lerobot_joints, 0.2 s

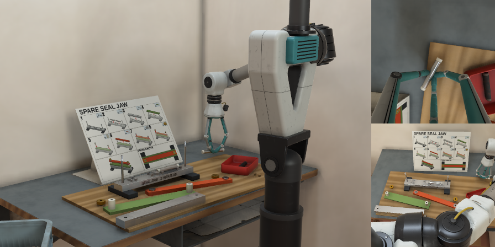R joints 78 51 -106 41 -76 67 19, 617 -517 48, 0 0 -100, -86 51 0, 9, tips 0 -19 199, 6 5 198, -4 5 198. Torso joints 466. Base. Camera -739 1330 674, 62 -76 -22, -77 -63 0
{"j1.pos": 78.0, "j2.pos": 50.8, "j3.pos": -105.7, "j4.pos": 41.2, "j5.pos": -75.9, "j6.pos": 67.4, "j7.pos": 19.3, "grip.pos": 5, "thumb_x.pos": 0.0, "thumb_y.pos": -18.7, "thumb_z.pos": 198.7, "index_x.pos": 6.1, "index_y.pos": 5.2, "index_z.pos": 197.6, "middle_x.pos": -3.9, "middle_y.pos": 5.2, "middle_z.pos": 198.1, "t1.pos": 466.4, "forward.pos": 0.0, "left.pos": 0.0, "turn_left.pos": 0.0}

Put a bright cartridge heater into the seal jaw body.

{"j1.pos": 83.7, "j2.pos": 53.8, "j3.pos": -105.9, "j4.pos": 46.6, "j5.pos": -78.1, "j6.pos": 71.8, "j7.pos": 22.0, "grip.pos": 0, "thumb_x.pos": 0.0, "thumb_y.pos": -7.8, "thumb_z.pos": 195.5, "index_x.pos": -0.9, "index_y.pos": -1.6, "index_z.pos": 194.5, "middle_x.pos": 4.1, "middle_y.pos": -4.7, "middle_z.pos": 194.0, "t1.pos": 466.5, "forward.pos": 0.0, "left.pos": 0.0, "turn_left.pos": 0.0}
